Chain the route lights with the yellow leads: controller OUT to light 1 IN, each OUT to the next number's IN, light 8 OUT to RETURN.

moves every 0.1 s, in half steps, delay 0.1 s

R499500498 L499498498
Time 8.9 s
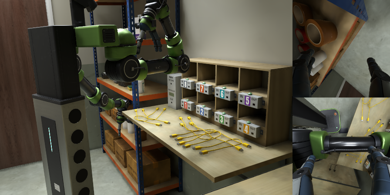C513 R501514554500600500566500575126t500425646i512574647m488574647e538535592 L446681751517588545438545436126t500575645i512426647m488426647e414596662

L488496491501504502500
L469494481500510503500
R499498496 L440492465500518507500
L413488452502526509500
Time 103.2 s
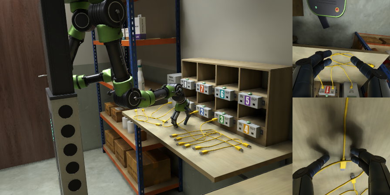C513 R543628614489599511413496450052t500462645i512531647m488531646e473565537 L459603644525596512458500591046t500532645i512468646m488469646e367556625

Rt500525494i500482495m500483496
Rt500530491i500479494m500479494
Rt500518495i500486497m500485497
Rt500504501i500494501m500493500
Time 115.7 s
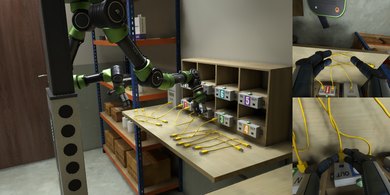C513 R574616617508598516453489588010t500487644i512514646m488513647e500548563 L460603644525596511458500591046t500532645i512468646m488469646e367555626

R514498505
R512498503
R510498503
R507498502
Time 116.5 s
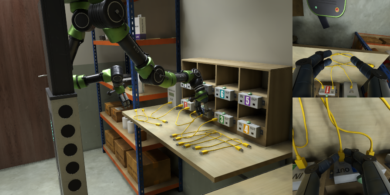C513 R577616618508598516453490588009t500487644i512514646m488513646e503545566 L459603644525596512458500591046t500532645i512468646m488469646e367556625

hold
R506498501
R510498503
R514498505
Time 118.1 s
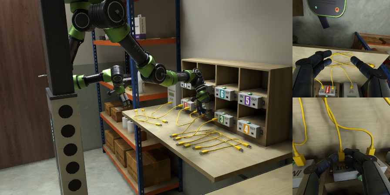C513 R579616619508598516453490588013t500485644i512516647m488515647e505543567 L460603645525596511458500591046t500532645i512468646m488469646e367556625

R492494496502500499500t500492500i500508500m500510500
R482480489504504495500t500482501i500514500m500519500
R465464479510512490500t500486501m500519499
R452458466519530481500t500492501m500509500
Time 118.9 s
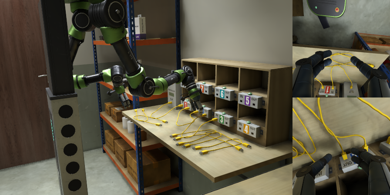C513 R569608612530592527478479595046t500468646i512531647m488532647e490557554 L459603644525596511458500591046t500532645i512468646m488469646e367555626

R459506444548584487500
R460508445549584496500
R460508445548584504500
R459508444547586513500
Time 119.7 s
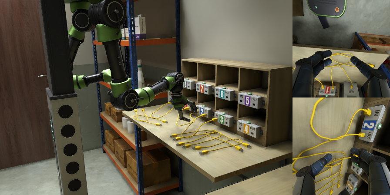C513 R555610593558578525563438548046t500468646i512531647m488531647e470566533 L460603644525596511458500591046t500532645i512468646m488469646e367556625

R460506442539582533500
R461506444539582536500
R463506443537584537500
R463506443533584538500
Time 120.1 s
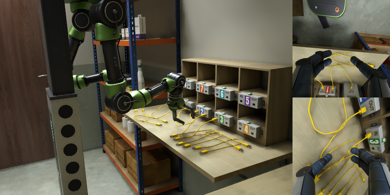C513 R548611584552584517585448496046t500468646i512531647m488531647e464567527 L460603644525596511458500591046t500532645i512468646m488469646e367556625

R463506443530584540500
R464506444524584542500
R465506446520584545500
R466506448514584547500
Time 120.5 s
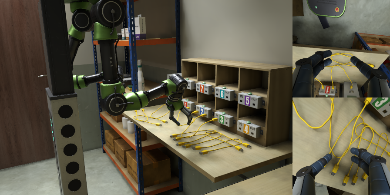C513 R542613574537592509580473446046t500468646i512531647m488531647e458567523 L460603644525596512458500591046t500532645i512468646m488469646e367556625

R468508449508584548500
R474514457497572550500
R480522470488558551500
R490528483482538546500
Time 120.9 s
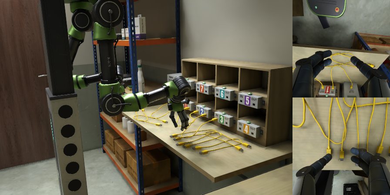C513 R536615566512599501550495414046t500468646i512531647m488531647e456567522 L459603644525596512458500591046t500532645i512468646m488469646e367556625

R496530491481522539500
R500522497486510525500
hold
hold
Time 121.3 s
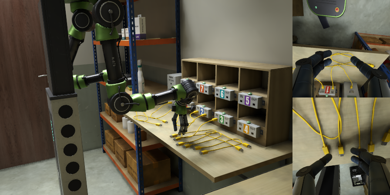C513 R535619564490599491539496408046t500468646i512531647m488531647e465567525 L460603644525596512458500591046t500532645i512468646m488469646e367556625

hold
hold
hold
R499500498
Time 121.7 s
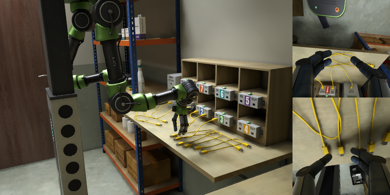C513 R535619564489599491539496408046t500468646i512531647m488531647e466567526 L459603644525596512458500591046t500532645i512468646m488469646e367556625

hold
hold
R499510498498496501500t500505500i500495500m500495500
R499522498498492501500
R500532500498490501500t500505500i500495500m500495500
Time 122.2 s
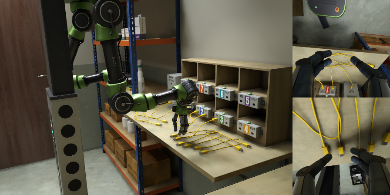C513 R535620564489599491539496408046t500468646i512531647m488531647e466567526 L460603644525596512458500591046t500532645i512468646m488469646e367556625

R500534500498492501500t500505500i500495500m500495500
R500530500t500505500i500495500m500495500
R500526500500498500500t500505500i500495500m500495500
R499518498t500505500i500495500m500495500
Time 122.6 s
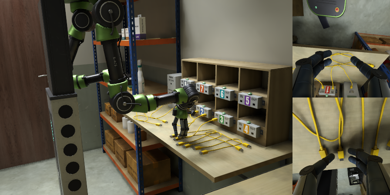C513 R535626564488599489543495410031t500476646i512524647m488524647e468567526 L460603644525596512458500591046t500532645i512468646m488469646e367556625

R497512500t500505500i500495500m500495500
Rt500505500i500495500m500495500
Rt500505500i500495500m500495500
R499502498t500505500i500495500m500495500
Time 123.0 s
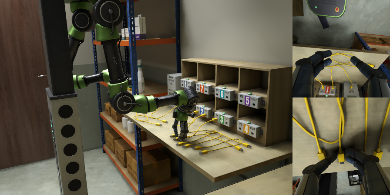C513 R535628564489599489544495410020t500482646i512518647m488518647e468567526 L460603644525596512458500591046t500532645i512468646m488469646e367556625

Rt500505500i500495500m500495500
Rt500501500i500495500m500498500
Rt500506497i500495498m500496498
Rt500518491i500487494m500487494
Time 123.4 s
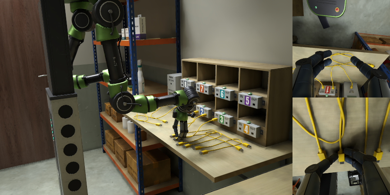C513 R535628564489599489544495410013t500485646i512515647m488515647e468567526 L459603644525596512458500591046t500532645i512468646m488469646e367556625

Rt500528484i500479489m500479490
Rt500529483i500476488m500477489
Rm500477489
Rt500524487i500480491m500479490
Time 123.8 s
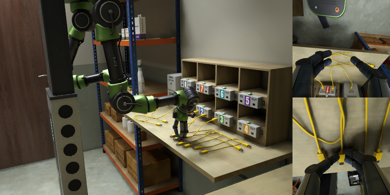C513 R535628564489599489544495410009t500488644i512513646m488514646e468567526 L460603644525596512458500591046t500532645i512468646m488469646e367556625

Rt500521489i500482492m500481492
Rt500518491i500484493m500484493
R499498498502500499500
R498484497508496487500
R498466497514492475500
R500446497519478459500
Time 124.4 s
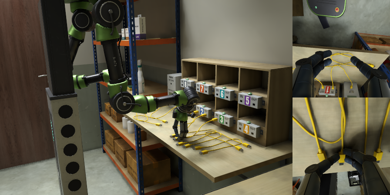C513 R535628564490599490544495410008t500488643i512513646m488514646e467567526 L460603644525596512458500591046t500532645i512468646m488469646e367556625

R507438500518462450500
R518446501508442447500
R531462505496428448500
R539480506484418452500
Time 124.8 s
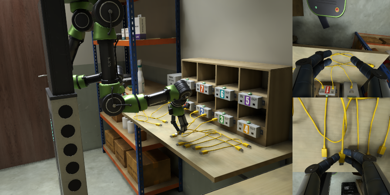C513 R537618564518598500559490420008t500489643i512513646m488514646e456567522 L459603644525596512458500591046t500532645i512468646m488469646e367556625

R543490508475416456500
R546496508469416461500
R546496508464416464500
R546496508459416468500
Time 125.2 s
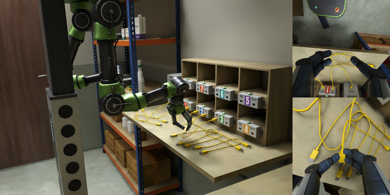C513 R545616565543590504583463459008t500489643i512513646m488514646e457567522 L460603644525596512458500591046t500532645i512468646m488469646e367556625

R548496507456416470500
R549496509455416473500t500520491i500483493m500482493
R548496507455414476500t500518491i500484493m500483493
R549496506456414480500
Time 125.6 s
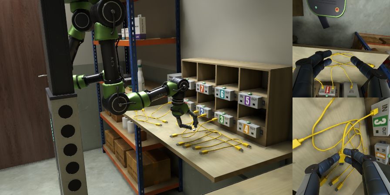C513 R553615566555583507583445506008t500489643i512513646m488514646e461567524 L460603644525596512458500591046t500532645i512468646m488469646e367556625

R549496506454414484500t500521489i500482492m500481492
R549494506454414492500t500524487i500480491m500479490
R549494506453412497500t500526485i500478489m500477489
R549494506455412506500
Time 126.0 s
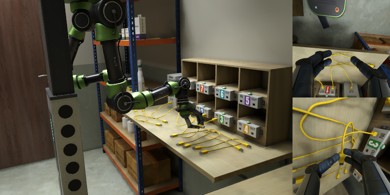C513 R563614568558580515556448565008t500489643i512513646m488514646e466567527 L460603644525596512458500591046t500532645i512468646m488469646e367556625

R549494506456412515500
R550494508461414524500
R549494506464414529500
R550494508471412531500
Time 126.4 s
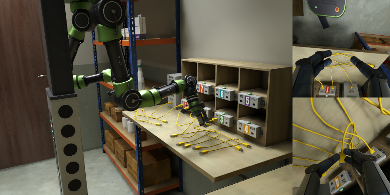C513 R571614569541589520515471595007t500489643i512513646m488514646e476566532 L460603644525596512458500591046t500532645i512468646m488469646e367556625

R553496508477410529500
R561498512485414523500
R567504517491422514500t500524487i500479490m500478490
R565510521496442508500t500524486
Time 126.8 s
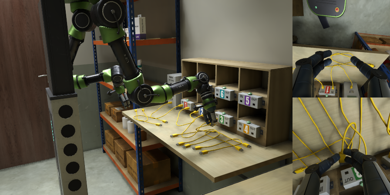C513 R580614571514597521469484594007t500489643i512513646m488514646e489561538 L460603644525596512458500591046t500532645i512468646m488469646e367556625

R557512523500464503500t500526485i500478489m500477489
R537510517500482500500
hold
Rt500524487i500479490m500478490
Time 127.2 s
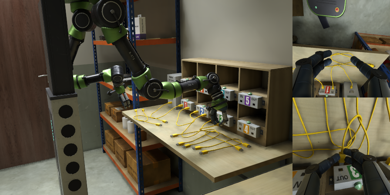C513 R590616574504598521445484582007t500489643i512513646m488514646e500556541 L460603644525596512458500591046t500532645i512468646m488469646e367556626

Rt500518491i500484493m500483493
hold
hold
hold
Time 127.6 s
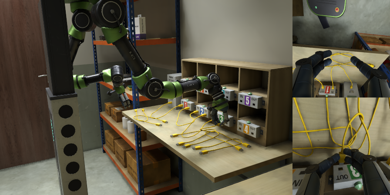C513 R591616575504598521444484581008t500489643i512513646m488514646e500556542 L460603644525596512458500591046t500532645i512468646m488469646e367555626

R505498504
R512498506502500499500
R516498508
R515498507
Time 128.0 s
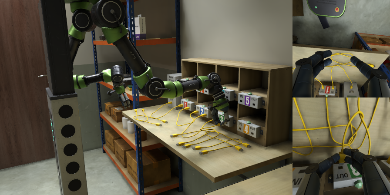C513 R592616575504598522444484581008t500489643i512513646m488514646e501556542 L460603644525596512458500591046t500532645i512468646m488469646e367556626

R515498507
R514498505
R514498505
R510498503
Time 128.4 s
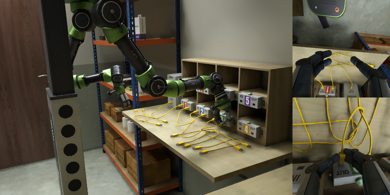C513 R595616577504597522444484581008t500489643i512513646m488514646e504554543 L460603644525596512458500591046t500532645i512468646m488469646e367556626

R507498502
Rt500521490i500482492m500481492
Rt500523487i500479490m500479490
Rt500526485i500477489m500476489
hold
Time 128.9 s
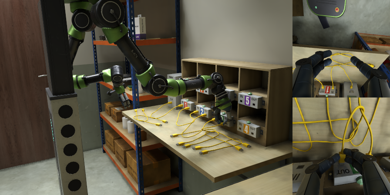C513 R596616577504598522444484581008t500489643i512513646m488514646e505553544 L459603644525596512458500591046t500532645i512468646m488469646e367556625

hold
R505498504
R508498504
R512498506
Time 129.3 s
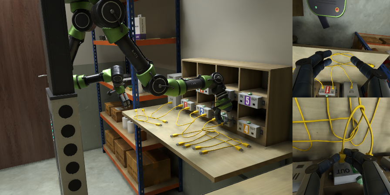C513 R596616577504598522444484581007t500489643i512513646m488514646e505553544 L460603644525596512458500591046t500532645i512468646m488469646e367556625

R515498507
R519498509
R520496510
R520496510
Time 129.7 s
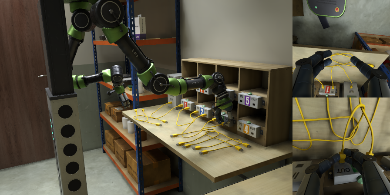C513 R597616577503598522444484581007t500489643i512513646m488514646e507552545 L459603644525596512458500591046t500532645i512468646m488469646e367556625

hold
hold
R512498506
hold
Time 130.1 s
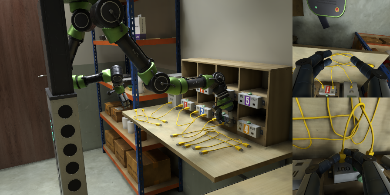C513 R598616578503598522444484581007t500489643i512513646m488514646e508551545 L459603644525596512458500591046t500532645i512468646m488469646e367556625

R511498504t500525486i500478489m500477489
R504498502t500515492i500486494m500486493
R497498500t500495500i500504499m500503499
R496498498t500481502i500516500m500515500
Rt500478503i500518501m500517501
R496496498t500482502i500517501
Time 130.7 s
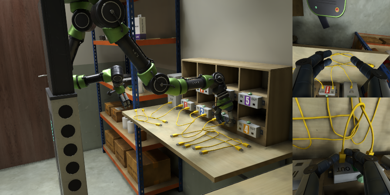C513 R598616578504597522444484581017t500484643i512518645m488518646e507552545 L460603644525596512458500591046t500532645i512468646m488469646e367556625

R490492497500502500500t500493500i500507500m500506500
R478478491500506500500t500499500i500501500
R465464486502512499500
R447458482502532496500
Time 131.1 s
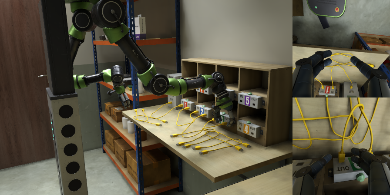C513 R597615577505597522445484582047t500467645i512532646m488531647e506553544 L460603644525596512458500591046t500532645i512468646m488469646e367555626

R434460484504554492500
R429474488510572483500
R431488494517580475500
R435500496525584469500
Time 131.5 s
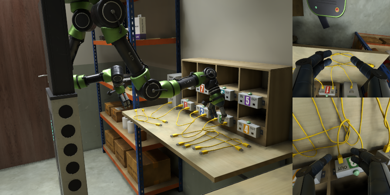C513 R587608575515596522467484593046t500468645i512531646m488531646e496558541 L460603644525596512458500591046t500532645i512468646m488469646e367555626

R439506498532582469500
R442508498537582473500
R444508499541580478500
R443506500544582485500
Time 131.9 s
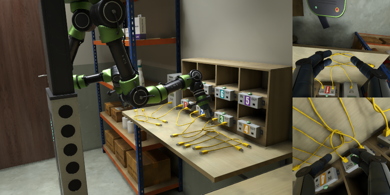C513 R577609575544587523510470595046t500468645i512531646m488531646e481564536 L459603644525596511458500591046t500532645i512468646m488469646e367556625

R443506500544582492500
R441504501547582503500
R443504500546580511500
R443504500546580518500
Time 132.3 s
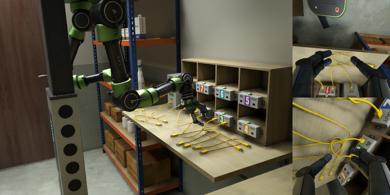C513 R568610575560578518549446569046t500468645i512531646m488531646e471566531 L460603644525596512458500591046t500532645i512468646m488469646e367556625

R442506498545580524500
R443506500545580527500
R443504500544578530500
R443504500544578530500
